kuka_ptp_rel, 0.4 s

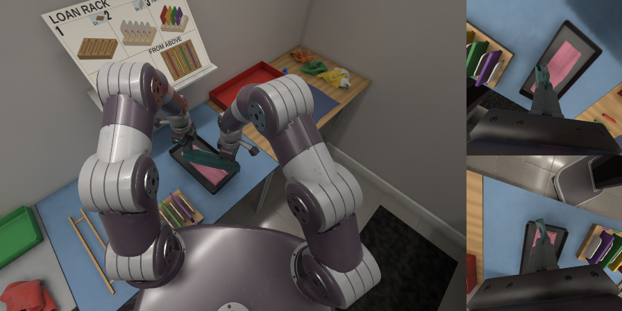R joints -33 43 7 97 0 33 -42, 423 48 999, 0 1 -100, -97 26 0, 3. L joints 5 30 27 90 -1 33 -109, 470 224 1001, 0 1 -100, 97 -26 0, 3. Torso joints 815. Base. Head 5 57. Camera 13 7 1678, 54 4 -84, 8 -100 0

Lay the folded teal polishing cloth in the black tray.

R: PTP_REL {A1 -1.58, A2 1.73, A3 0.80, A4 -0.67, A5 -0.13, A6 -1.76, A7 4.94}
R: GRIP(1.6)
L: PTP_REL {A1 0.36, A2 1.65, A3 1.02, A4 -0.65, A5 -1.63, A6 -3.02, A7 -2.24}
L: GRIP(1.2)
